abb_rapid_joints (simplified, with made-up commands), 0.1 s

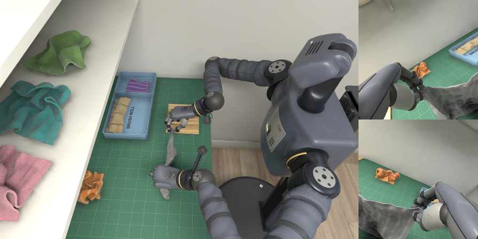R joints 61 40 -70 136 19 -94 90, 483 -83 986, 31 21 -93, 95 -13 29, 0, tips 16 43 122, 24 55 125, 6 54 123, -10 43 56, -22 42 51. L joints 100 57 -111 131 30 -52 95, 512 123 985, 24 -28 -93, -95 13 -29, 0, tips 16 -44 122, 24 -55 124, 6 -53 124, -10 -43 56, -22 -42 51. Torso joints 677. Base. Camera 427 546 1840, 3 -63 -78, -100 -5 0
T_ROB_R: MoveAbsJ [60.7,40.3,-70.0,136.4,19.4,-94.0,90.2], v10, fine, tool0;
T_ROB_R: g_MoveTo 0.0;
T_ROB_R: Set_thumb [15.8,43.1,121.7];
T_ROB_R: Set_index [23.6,55.1,124.7];
T_ROB_R: Set_middle [5.6,54.0,123.0];
T_ROB_R: Set_ring [-10.0,43.2,55.8];
T_ROB_R: Set_little [-21.8,41.6,51.0];
T_ROB_L: MoveAbsJ [99.9,56.6,-110.9,130.9,29.8,-51.7,95.2], v10, fine, tool0;
T_ROB_L: g_MoveTo 0.0;
T_ROB_L: Set_thumb [16.0,-44.4,121.9];
T_ROB_L: Set_index [23.8,-55.2,124.2];
T_ROB_L: Set_middle [5.8,-53.4,123.8];
T_ROB_L: Set_ring [-9.8,-42.6,55.7];
T_ROB_L: Set_little [-22.1,-41.6,50.5];
Set_torso [677.3];
Set_base [0.0,0.0,0.0];

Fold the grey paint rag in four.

T_ROB_R: MoveAbsJ [60.5,41.1,-71.5,135.0,17.9,-91.5,90.6], v80, fine, tool0;
T_ROB_R: Set_thumb [16.7,48.1,119.7];
T_ROB_R: Set_index [22.8,51.4,123.5];
T_ROB_R: Set_middle [6.4,52.7,122.4];
T_ROB_R: Set_ring [-10.0,42.8,55.7];
T_ROB_R: Set_little [-21.2,40.8,51.6];
T_ROB_L: MoveAbsJ [98.6,55.8,-111.0,129.3,28.5,-50.9,95.6], v80, fine, tool0;
T_ROB_L: Set_thumb [16.0,-49.2,119.8];
T_ROB_L: Set_index [22.5,-52.1,123.4];
T_ROB_L: Set_middle [5.7,-51.2,122.7];
T_ROB_L: Set_ring [-10.0,-42.1,56.0];
T_ROB_L: Set_little [-21.6,-41.3,50.7];
Set_torso [675.5];
Set_base [-0.1,0.0,0.0];
